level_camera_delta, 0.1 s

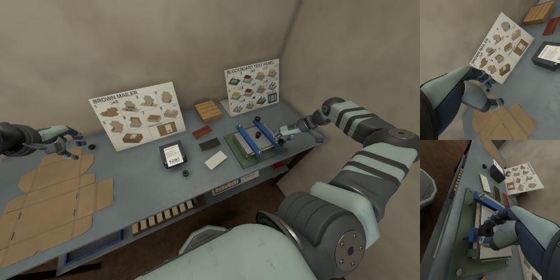R 362 577 428, -2 100 0, -99 -2 15, 25, tips 13 20 104, 20 57 105, 6 58 105, -8 36 46. L -391 346 227, 0 100 0, 23 0 -97, 36, tips 12 -15 104, 20 -63 105, 6 -63 105, -8 -34 55. Base. Head -23 53. Camera 695, 0 80 60, 100 0 0

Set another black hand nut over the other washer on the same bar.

R501505501500500500485t501517496i499493498m500491497r500500500 L500500500500500500499t500500500m500500500r500500500 B500500500
